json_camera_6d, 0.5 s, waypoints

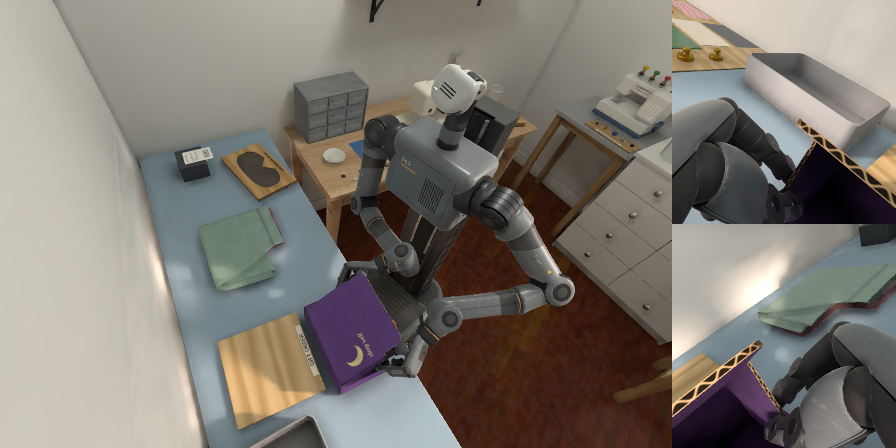R 19 210 1058, -53 85 -1, -80 -50 33, 0, tips 16 36 124, 24 56 126, 6 45 63, -14 43 57. L 122 383 927, -85 31 42, 2 -78 63, 0, tips 16 -36 124, 24 -55 126, 6 -45 63, -14 -43 56. Base. Camera 1046, 6 -62 -78
{"right": {"position": [0.019, 0.210, 1.058], "rotation": [-0.278, -0.184, -0.943, -0.801, -0.497, 0.334], "gripper": 0.000, "thumb": [0.016, 0.036, 0.124], "index": [0.024, 0.056, 0.126], "middle": [0.006, 0.045, 0.063], "ring": [-0.014, 0.043, 0.057]}, "left": {"position": [0.122, 0.383, 0.927], "rotation": [-0.521, -0.544, -0.658, 0.022, -0.778, 0.627], "gripper": 0.000, "thumb": [0.016, -0.036, 0.124], "index": [0.024, -0.055, 0.126], "middle": [0.006, -0.045, 0.063], "ring": [-0.014, -0.043, 0.056]}, "base": [0.000, 0.000, 0.000]}

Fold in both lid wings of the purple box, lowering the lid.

{"right": {"position": [0.016, 0.212, 1.062], "rotation": [-0.281, -0.175, -0.944, -0.807, -0.489, 0.331], "gripper": 0.000, "thumb": [0.019, 0.050, 0.119], "index": [0.023, 0.038, 0.119], "middle": [0.006, 0.045, 0.064], "ring": [-0.013, 0.043, 0.057]}, "left": {"position": [0.116, 0.384, 0.932], "rotation": [-0.526, -0.549, -0.650, 0.043, -0.781, 0.624], "gripper": 0.000, "thumb": [0.019, -0.051, 0.119], "index": [0.023, -0.039, 0.119], "middle": [0.006, -0.045, 0.063], "ring": [-0.013, -0.043, 0.057]}, "base": [0.000, 0.000, 0.012]}
